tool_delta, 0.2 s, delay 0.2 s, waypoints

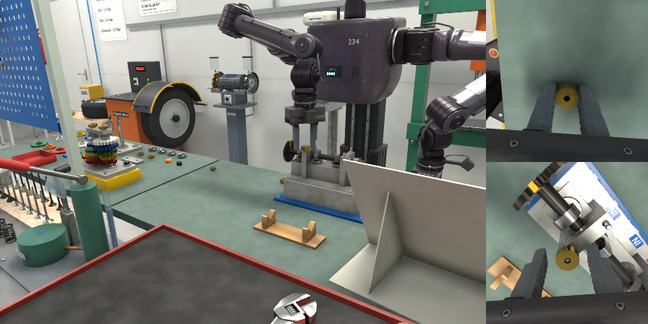R 172 314 1048, 0 100 0, 97 0 26, 42. L 501 484 936, 0 100 0, -61 0 -79, 23. Base. Camera 1360, -2 32 95, 100 5 0

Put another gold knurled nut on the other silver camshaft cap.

R509495475500500500500 L473514456499500485477 B500500500
